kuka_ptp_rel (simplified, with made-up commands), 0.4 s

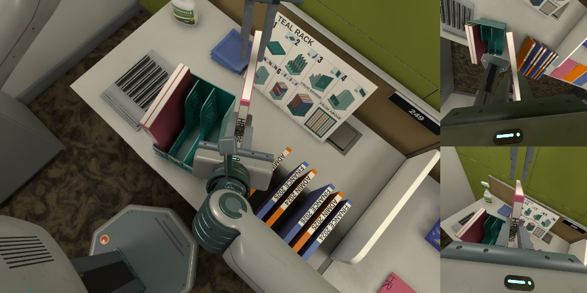R joints 101 37 -95 135 -135 62 75, 584 -1 556, 63 51 -59, 63 -78 0, 18. L joints 106 17 -89 58 -59 105 -92, 673 78 625, -27 -22 -94, 64 -77 0, 22. Torso joints 905. Camera 413 -141 1139, 17 21 -96, 77 -63 0

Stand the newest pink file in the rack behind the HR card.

R: PTP_REL {A1 -0.20, A2 -0.02, A3 -0.05, A4 0.09, A5 -0.61, A6 -0.11, A7 -0.10}
R: GRIP(0.0)
L: PTP_REL {A1 -0.02, A2 0.01, A3 0.00, A4 -0.07, A5 -0.01, A6 0.03, A7 -0.07}
